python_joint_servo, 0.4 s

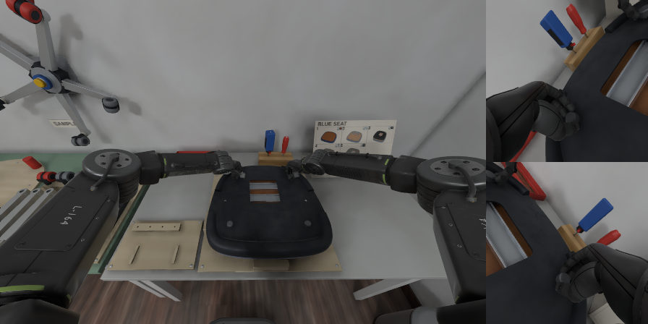R joints 90 40 -120 77 72 -25 37, 646 -219 895, 3 1 -100, 95 32 3, 13, tips 14 27 104, 19 53 105, 4 53 104, -8 36 47, -18 36 42. L joints 86 17 -114 71 56 -38 61, 646 31 893, 4 -1 -100, -95 31 -4, 17, tips 13 -25 104, 21 -54 105, 4 -55 105, -9 -36 47, -18 -35 43. Torso joints 766. Base. Head 0 42. Camera 140 -1 1443, 74 0 -67, 0 -100 0
right.servo_j([1.569, 0.692, -2.098, 1.340, 1.251, -0.434, 0.639])
right.gripper.move(0.013)
right.move_thumb(0.014, 0.027, 0.104)
right.move_index(0.019, 0.053, 0.105)
right.move_middle(0.004, 0.053, 0.104)
right.move_ring(-0.008, 0.036, 0.047)
right.move_little(-0.018, 0.036, 0.042)
left.servo_j([1.494, 0.296, -1.989, 1.247, 0.978, -0.658, 1.072])
left.gripper.move(0.017)
left.move_thumb(0.013, -0.025, 0.104)
left.move_index(0.021, -0.054, 0.105)
left.move_middle(0.004, -0.055, 0.105)
left.move_ring(-0.009, -0.036, 0.047)
left.move_little(-0.018, -0.035, 0.043)
torso.move(0.766)
base.move(0.000, 0.000, 0.000)
head.move(-0.001, 0.732)

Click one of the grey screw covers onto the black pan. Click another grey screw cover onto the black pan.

right.servo_j([1.568, 0.690, -2.098, 1.338, 1.253, -0.433, 0.636])
right.gripper.move(0.000)
right.move_thumb(0.015, 0.054, 0.091)
right.move_index(0.017, 0.039, 0.099)
right.move_middle(0.005, 0.039, 0.098)
right.move_ring(-0.008, 0.036, 0.046)
left.servo_j([1.495, 0.296, -1.989, 1.246, 0.982, -0.659, 1.069])
left.gripper.move(0.030)
left.move_thumb(0.013, -0.016, 0.104)
left.move_index(0.021, -0.063, 0.105)
left.move_middle(0.004, -0.063, 0.105)
left.move_ring(-0.009, -0.035, 0.048)
left.move_little(-0.018, -0.034, 0.045)
